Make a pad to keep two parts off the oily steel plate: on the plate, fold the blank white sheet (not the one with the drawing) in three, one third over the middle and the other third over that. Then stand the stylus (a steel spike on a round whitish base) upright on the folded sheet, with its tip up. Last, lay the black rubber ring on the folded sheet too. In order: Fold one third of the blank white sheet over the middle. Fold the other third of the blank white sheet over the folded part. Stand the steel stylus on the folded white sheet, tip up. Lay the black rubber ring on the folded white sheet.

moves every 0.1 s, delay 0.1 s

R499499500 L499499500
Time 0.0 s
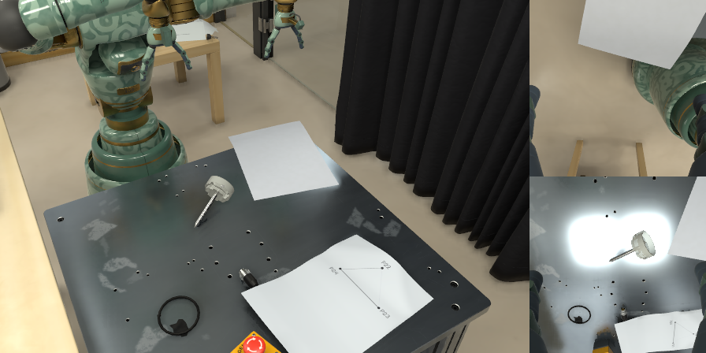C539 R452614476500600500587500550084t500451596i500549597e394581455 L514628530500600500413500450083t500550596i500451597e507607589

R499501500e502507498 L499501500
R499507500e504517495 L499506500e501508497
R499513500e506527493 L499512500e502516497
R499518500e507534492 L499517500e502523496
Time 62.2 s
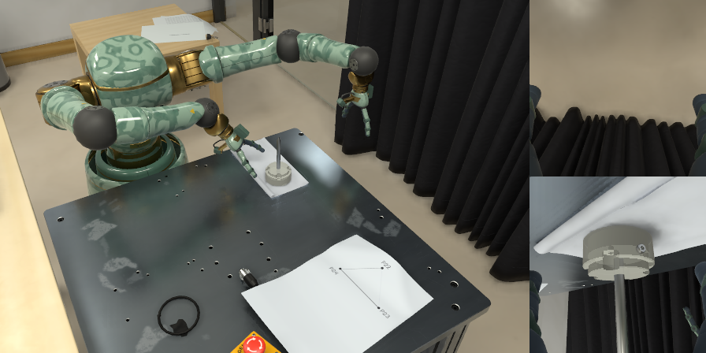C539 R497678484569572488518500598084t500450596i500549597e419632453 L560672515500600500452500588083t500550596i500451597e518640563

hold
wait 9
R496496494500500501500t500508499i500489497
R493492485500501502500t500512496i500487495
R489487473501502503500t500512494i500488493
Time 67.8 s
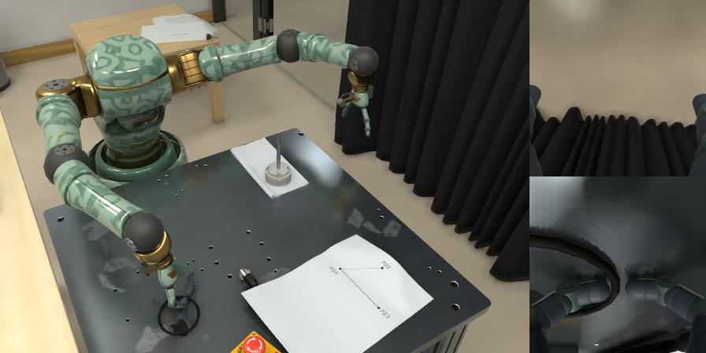C539 R466690393536592488532500595007t500491584i500508584e404648442 L560672515500600500452500588083t500550596i500451597e518640563

Rt500503501i500496501
Rt500503501i500496501
Rt500499500i500499500
Rt500502498i500495496
Ri500494496
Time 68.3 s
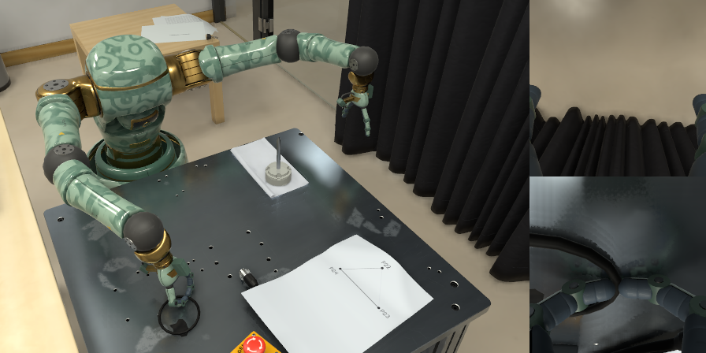C539 R466690393536592488532500595002t500493584i500505585e404648442 L560672515500600500452500588083t500550596i500451597e518640563

Rt500503498
Rt500504498i500493497
Ri500492496
hold
Rt500506497i500491495
R498499501i500490494
R498497501t500507496i500489493
R498494501t500507495i500488492
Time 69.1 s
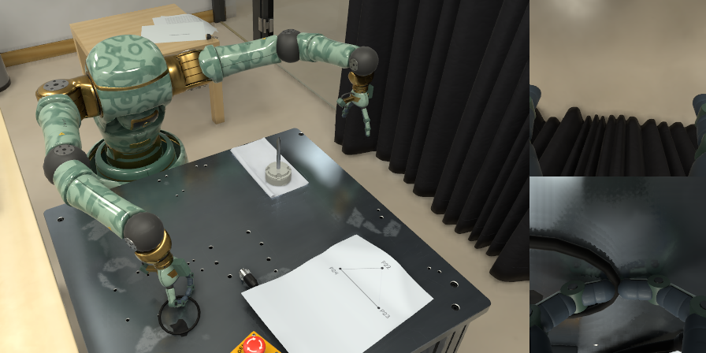C539 R466690393536592488532500595001t500493584i500505584e404648442 L560672515500600500452500588083t500550596i500451597e518640563

R498490502t500506496i500490494
R498487502t500504497i500493496
R498485501
R499487502
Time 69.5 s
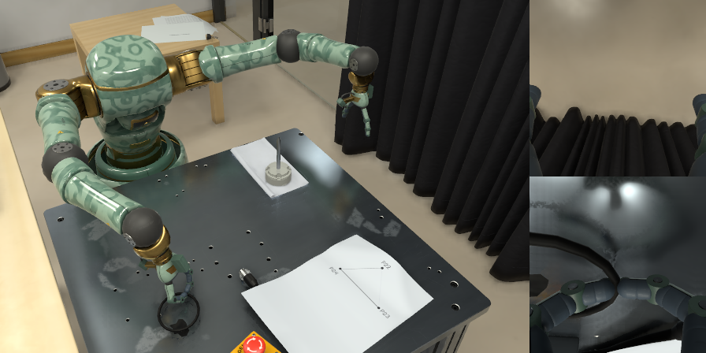C539 R466686393536592488532500595001t500493584i500505585e404646442 L560672515500600500452500588083t500550596i500451597e518640563

R499490502
hold
hold
R498499502
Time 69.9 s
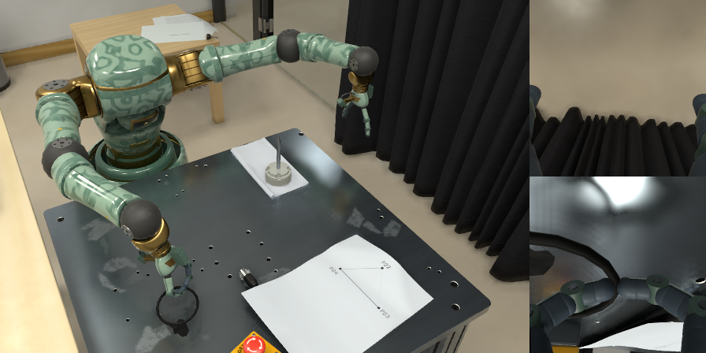C539 R466682393536592488532500595001t500493584i500505585e404644442 L560672515500600500452500588083t500550596i500451597e518640563

hold
hold
R499497506
R499494512
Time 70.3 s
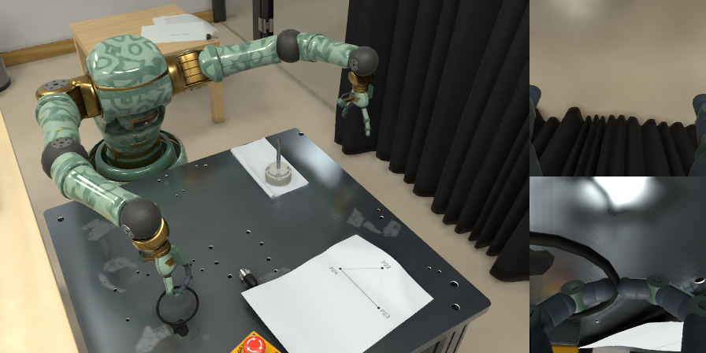C539 R466682393536592488532500595001t500493584i500505585e404644442 L560672515500600500452500588083t500550596i500451597e518640563

R500492524500498500500e484489496
R502491535500496500500
R502493544500494500500
R503496550500491500500
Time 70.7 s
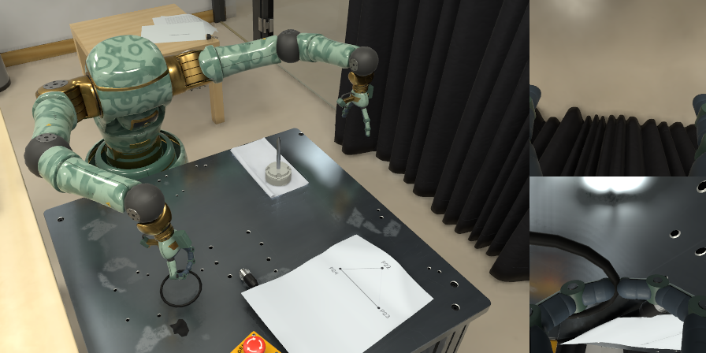C539 R467679403536592489529500596001t500493584i500505585e396639440 L560672515500600500452500588083t500550596i500451597e518640563

R504498554500490500500
R504498555500490500500
R504498555500490500500e499493501
R504498554500490500500e504490503
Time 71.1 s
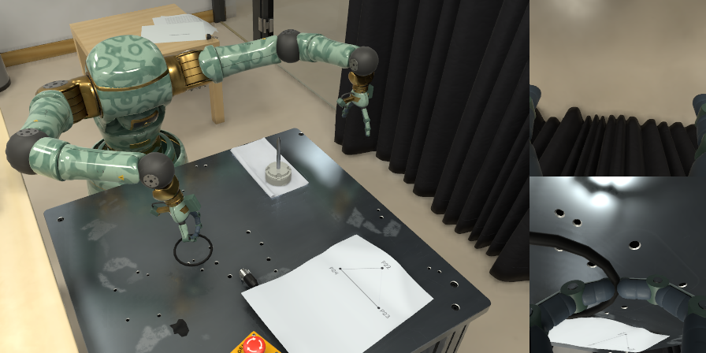C539 R469678426537593494515500599001t500493584i500505585e390636440 L560672515500600500452500588083t500550596i500451597e518640563

R504498554501490500500 Le501500497
R504498554501490500500
R504499554500490500500e514495504
R504497554500489500500e517492506
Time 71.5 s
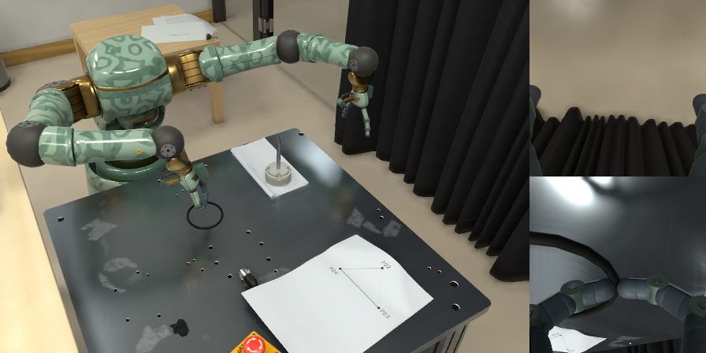C539 R471678450538593500500500600001t500493584i500505585e392633441 L560672515500600500452500588083t500550596i500451597e518640562

R504498554500489500500e520493507
R504499554500490500500e524494509
R504498554500490499500e526494511
R505498553500490499500e528492514
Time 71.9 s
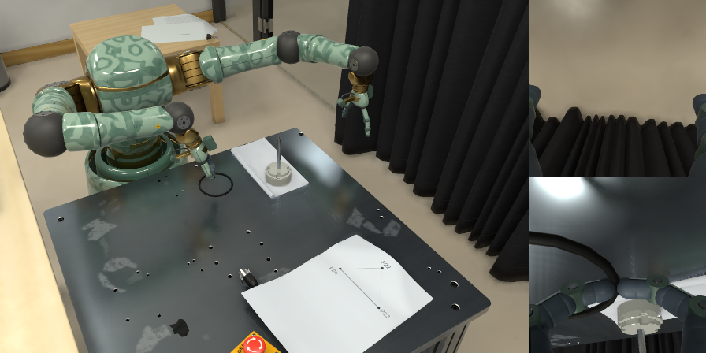C539 R473677474537593506484500599001t500493584i500505585e401629444 L560672515500600500452500588083t500550596i500451597e518640562

R506499551500491500500e530494516
R509499547500492500500
R515501539500494500500
R521503531500496500500
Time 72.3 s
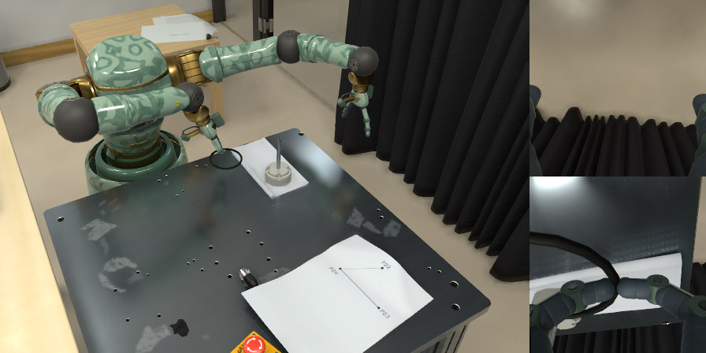C539 R476677496536593511471501596001t500493584i500505585e414626451 L560672515500600500452500588083t500550596i500451597e518640562

R525504524
R528505519
R526507516e523507520
R522509513
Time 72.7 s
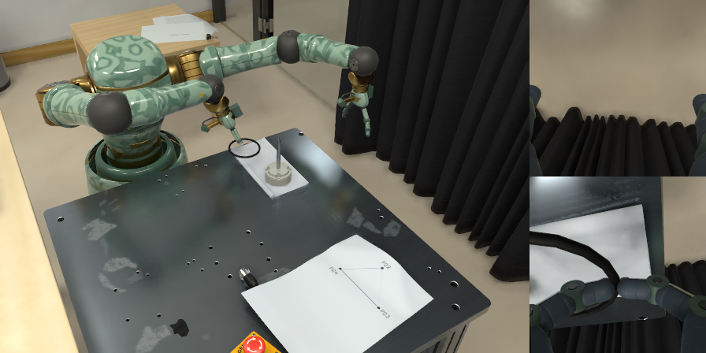C539 R487679508536593512467501594001t500493584i500505585e426628460 L560672515500600500452500588083t500550596i500451597e518640562

R515511509
R508513505
R503513502
R500511500
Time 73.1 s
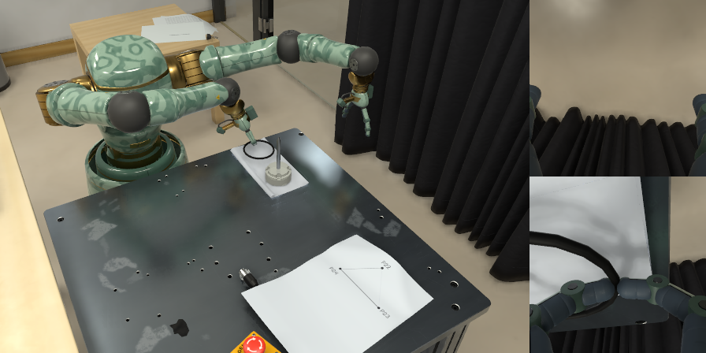C539 R495684512536593512467501594001t500493584i500505585e433632466 L560672515500600500452500588083t500550596i500451597e518640563

R499507500
R498503501
hold
hold
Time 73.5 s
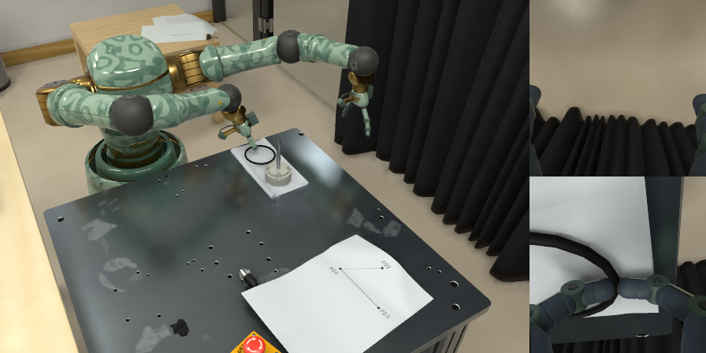C539 R495688512536593512467500595001t500493584i500505585e433634466 L560672515500600500452500588083t500550596i500451597e518640563

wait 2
R499499499
R500500498
hold
R499499500
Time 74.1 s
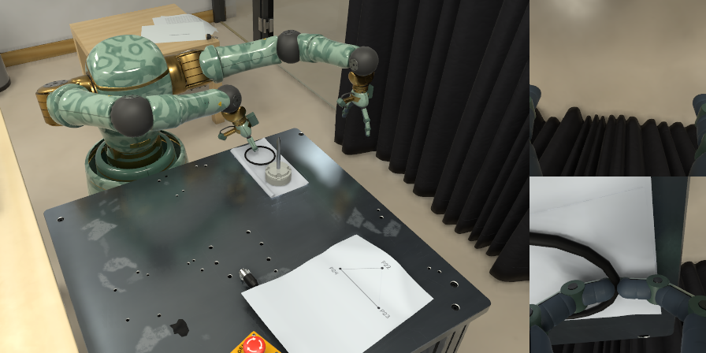C539 R495688512536593512467500595001t500493584i500505585e433634466 L560672515500600500452500588083t500550596i500451597e518640563

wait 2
Rt500504498
Rt500501499i500497498
Rt500496500i500504500
Rt500493501i500509500
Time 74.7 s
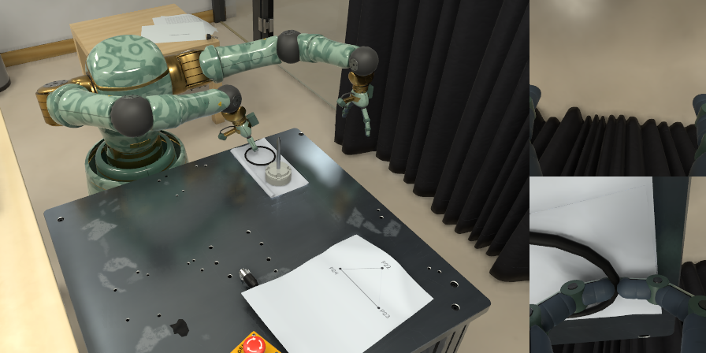C539 R495688512536593512467500595001t500493584i500505585e433634466 L560672515500600500452500588083t500550596i500451597e518640563

Rt500493501i500510500
Rt500496500i500507500
hold
hold
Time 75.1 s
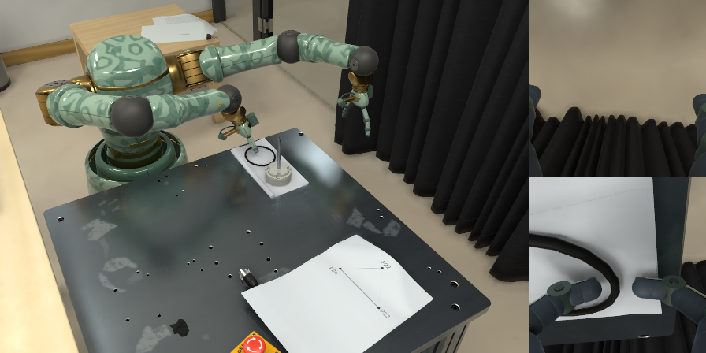C539 R495688512536593512467501595017t500486585i500513584e433634466 L560672515500600500452500588083t500550596i500451597e518640563

hold
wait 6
R499497500
R499493500
R499487501
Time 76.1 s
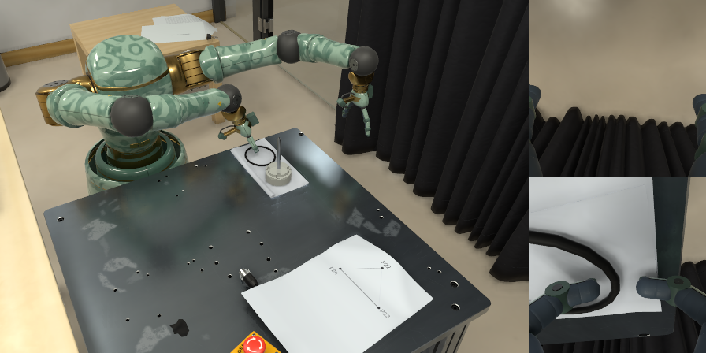C539 R495687512536593512467501594018t500486584i500514584e433634466 L560672515500600500452500588083t500550596i500451597e518640563

R498481501
R495475499
R490471497e491485496
R479474493e483483489
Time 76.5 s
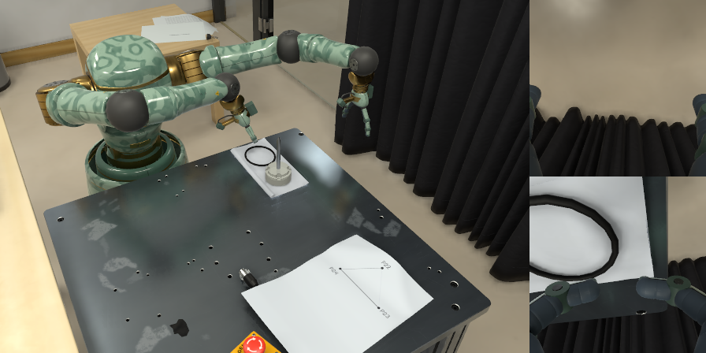C539 R494679511536593512467500595018t500486584i500514584e432630466 L560672515500600500452500588083t500550596i500451597e518640563

R468478488
R460483485
R457488484
R466492488
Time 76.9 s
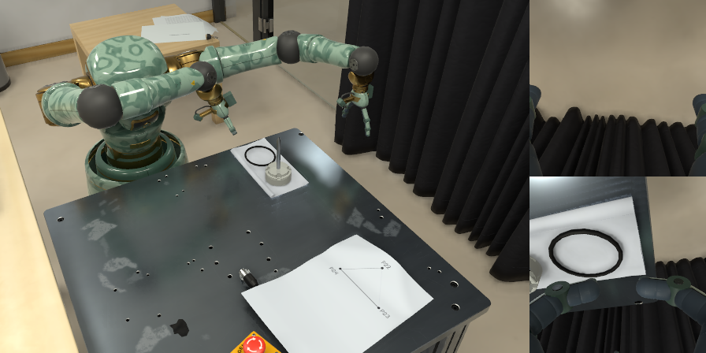C539 R480670505536593512467501595018t500486584i500514584e421623458 L560672515500600500452500588083t500550596i500451597e518640562

R478495492
R488498496e490497495
hold
R499499501
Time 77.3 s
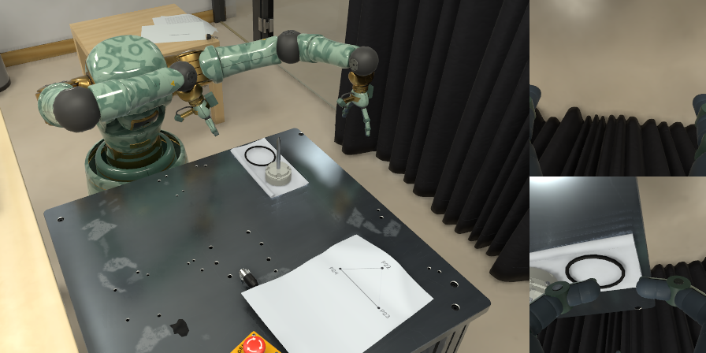C539 R471668502536593512467501595018t500486584i500514584e412621453 L560672515500600500452500588083t500550596i500451597e518640562

hold
hold
hold
hold
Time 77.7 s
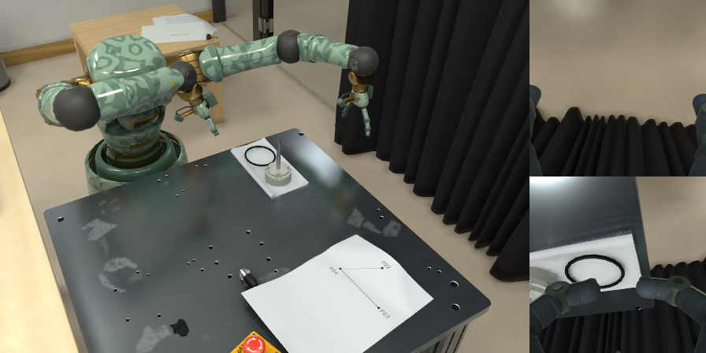C539 R471668502536593512467500595018t500486584i500514584e412621453 L560672515500600500452500588083t500550596i500451597e518640563

hold
hold
hold
hold
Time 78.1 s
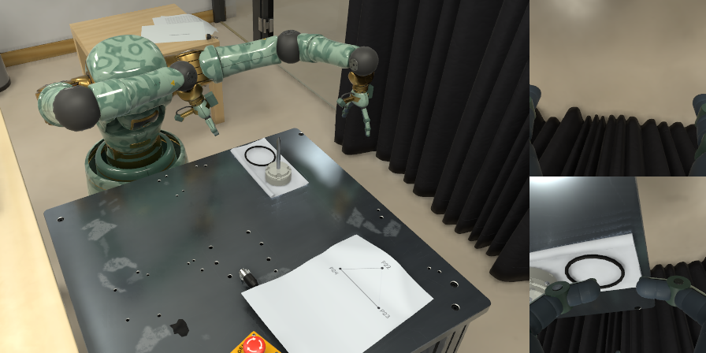C539 R471668502536593512467501595018t500486584i500514584e412621453 L560672515500600500452500588083t500550596i500451597e518640563

done
